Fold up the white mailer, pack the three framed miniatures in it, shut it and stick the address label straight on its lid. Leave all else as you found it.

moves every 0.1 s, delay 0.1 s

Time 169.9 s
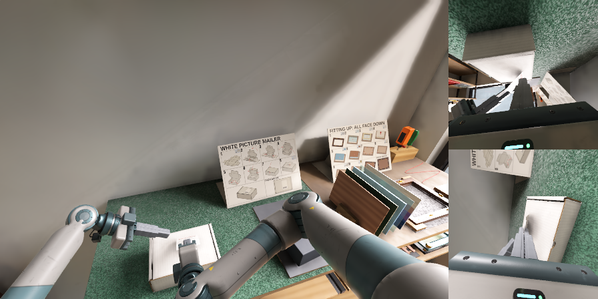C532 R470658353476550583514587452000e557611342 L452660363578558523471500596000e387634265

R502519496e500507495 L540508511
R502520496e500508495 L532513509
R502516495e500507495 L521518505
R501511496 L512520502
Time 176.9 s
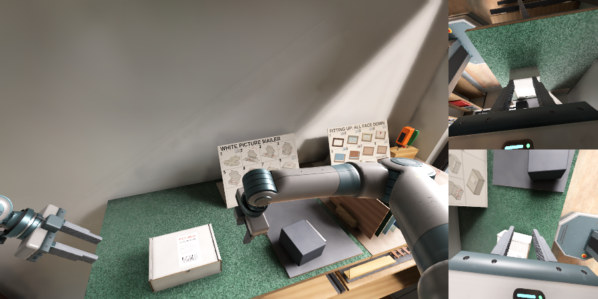C532 R517648356493597525527526407050e606581341 L407645339555582516472500596050e356613247

hold
hold
hold
L501499499
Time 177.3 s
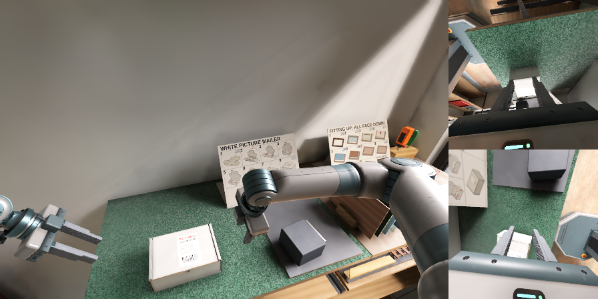C532 R517648355493597525527526407050e606581341 L407645339555582516472500596050e356613247

hold
hold
hold
hold
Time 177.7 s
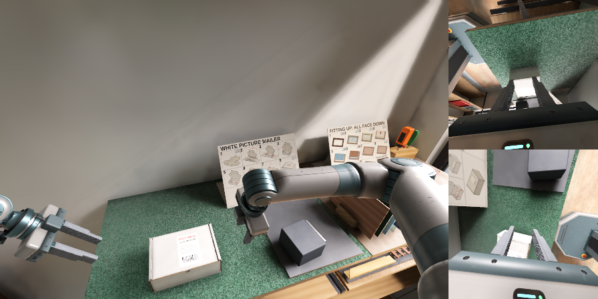C532 R517648356493597525527526407050e606581341 L407645339555582516472500596050e356613247

done
